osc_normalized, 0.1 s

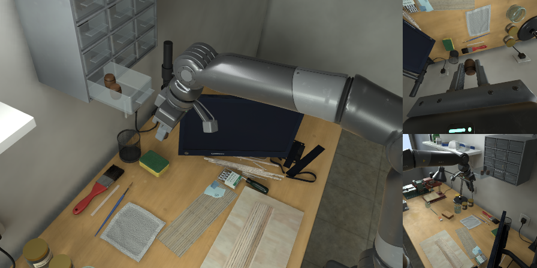R 641 -8 410, 31 0 -95, -1 100 0, 26. Camera 343 501 1000, 26 -66 -71, -89 -45 9

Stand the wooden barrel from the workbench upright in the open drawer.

[0.004, 0.002, 0.152, 0.000, 0.000, 0.000, 0.62]
